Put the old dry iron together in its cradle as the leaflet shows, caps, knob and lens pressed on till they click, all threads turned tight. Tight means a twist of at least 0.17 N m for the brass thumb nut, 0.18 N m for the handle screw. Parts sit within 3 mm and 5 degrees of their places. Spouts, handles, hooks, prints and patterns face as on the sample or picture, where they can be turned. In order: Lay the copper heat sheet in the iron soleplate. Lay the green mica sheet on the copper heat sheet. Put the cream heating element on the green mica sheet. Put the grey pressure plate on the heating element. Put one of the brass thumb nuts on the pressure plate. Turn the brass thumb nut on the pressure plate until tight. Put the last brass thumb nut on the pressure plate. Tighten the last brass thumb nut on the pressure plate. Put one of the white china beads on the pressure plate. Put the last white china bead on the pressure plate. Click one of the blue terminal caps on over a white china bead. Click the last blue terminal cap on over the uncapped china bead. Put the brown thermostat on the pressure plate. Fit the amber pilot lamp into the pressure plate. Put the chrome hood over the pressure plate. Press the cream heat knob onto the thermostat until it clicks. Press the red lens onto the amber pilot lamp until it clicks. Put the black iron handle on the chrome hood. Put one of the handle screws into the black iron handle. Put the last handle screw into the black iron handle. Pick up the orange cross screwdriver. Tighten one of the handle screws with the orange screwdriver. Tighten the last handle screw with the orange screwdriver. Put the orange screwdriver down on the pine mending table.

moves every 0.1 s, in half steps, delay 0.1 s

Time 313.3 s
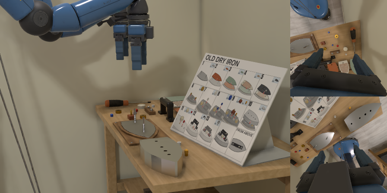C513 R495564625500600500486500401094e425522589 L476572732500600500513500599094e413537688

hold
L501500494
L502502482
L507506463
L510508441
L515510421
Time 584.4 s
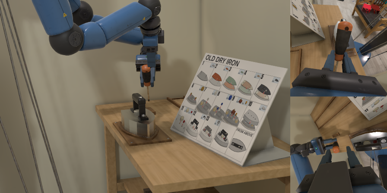C513 R505567680501582557498557418050e445537596 L501593699496565424400500505026e439525706

R499508512 L514494491
L504496495500498500500
hold
hold
hold
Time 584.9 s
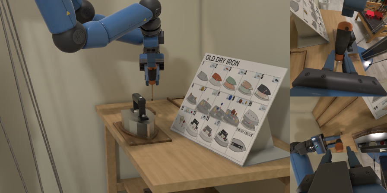C513 R504568684501582557499557418050e446536598 L505591697500562422400500500026e440524706

R500500500500498500500
hold
hold
hold
R499502504 L500498500
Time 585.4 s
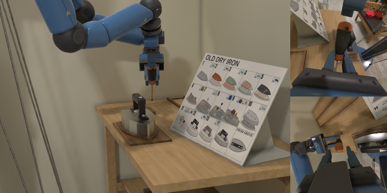C513 R505568684500582557500557418050e446536598 L504592697500562422400500500026e440524706

R501508513497500500500
R501518526494500501500
R502528534493500500500
R500542534492498501500
R498552533494498501500
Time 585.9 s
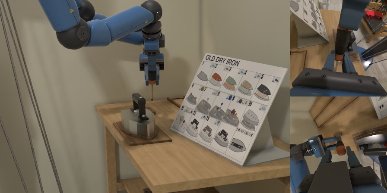C513 R505573690500584554500554416050e448534602 L505591697500562422400500500026e441524706

R499550529497500500500
R498542523
R498528516
R500516510
R499506504
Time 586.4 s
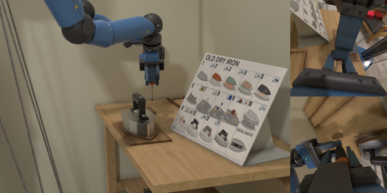C513 R505585697499585552500552415050e451531607 L505591697500562422400500500026e441524706

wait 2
R500500500500500500460
R500500500500500500460
R500498500500500500460
hold
R500498500500500500460
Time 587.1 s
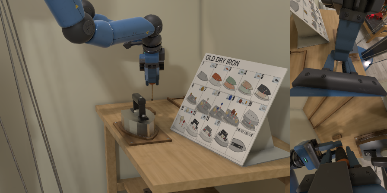C513 R505585697499586552500552414041e451531608 L505591697500562422400500500026e441524706

hold
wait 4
L500498497
L500496497501500498518
hold
hold
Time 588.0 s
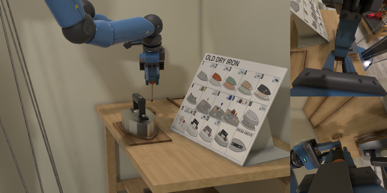C513 R505585697499586552500552414030e451531608 L505591697500562422400500500026e441524706

hold
hold
hold
L499494504
L499490512
L501482523
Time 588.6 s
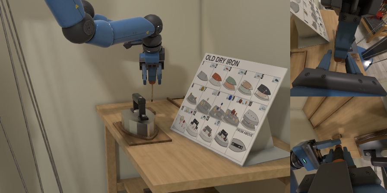C513 R505585697499586552500552414030e451530608 L505590697500562422400500500044e440525706

R498498499 L499474532
R492494491496496499500 L498470536
R482488484490490500500 L500470534
R477482478484482498500 L500478527
R473480473478476499500 L499488514
